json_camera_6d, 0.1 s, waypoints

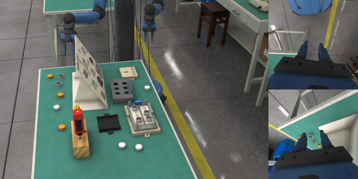R -424 -235 2110, -3 99 16, 100 3 -4, 46. L 103 -359 2326, -1 83 55, 100 -3 6, 38. Base. Camera 1089, 1 -83 -56
{"right": {"position": [-0.424, -0.235, 2.110], "rotation": [0.043, -0.155, 0.987, 0.999, 0.033, -0.038], "gripper": 0.046}, "left": {"position": [0.103, -0.359, 2.326], "rotation": [-0.064, -0.554, 0.830, 0.998, -0.027, 0.059], "gripper": 0.038}, "base": [0.000, 0.000, 0.000]}

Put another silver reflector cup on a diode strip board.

{"right": {"position": [-0.457, -0.209, 2.083], "rotation": [0.043, -0.154, 0.987, 0.999, 0.039, -0.037], "gripper": 0.046}, "left": {"position": [0.104, -0.359, 2.326], "rotation": [-0.064, -0.556, 0.829, 0.998, -0.027, 0.060], "gripper": 0.038}, "base": [0.000, 0.000, 0.000]}
